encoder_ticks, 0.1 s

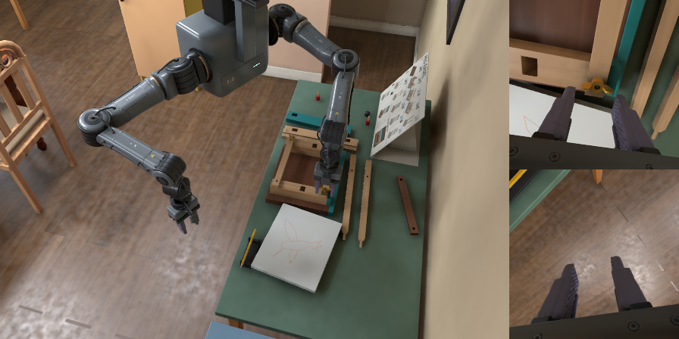R joints 103 94 -111 115 -79 -4 -71, 334 -501 172, 5 3 -100, 2 -100 -3, 42. L joints 86 2 -104 65 -72 2 94, 538 -20 115, 3 -6 -100, 87 50 -1, 46. Torso joints 423. Base. Camera 1145 -923 1464, -49 44 -75, 69 72 -2
3220,3117,780,3352,1146,2005,1243,42,3022,2069,865,2789,1232,2071,3119,46,423,0,0,2048

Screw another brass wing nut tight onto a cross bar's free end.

3220,3117,780,3352,1146,2005,1243,42,3040,2017,826,2730,1214,2120,3117,46,423,0,0,2048
